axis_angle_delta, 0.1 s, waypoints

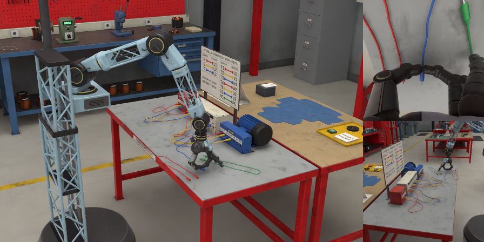R 543 -487 23, 3 0 -100, 100 -2 3, 0, tips 0 -14 157, 30 112 167, 0 7 160, -30 111 167. Camera -655 -2411 1222, 45 81 -38, 87 -49 0

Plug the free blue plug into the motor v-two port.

position: 0.0 0.0 2.3; rotation: 0.75 0.66 -0.01 0.1; thumb: 0.0 0.3 -0.2; index: 0.0 -0.4 0.2; middle: 0.0 -0.4 -0.2; ring: 0.0 -0.3 0.2
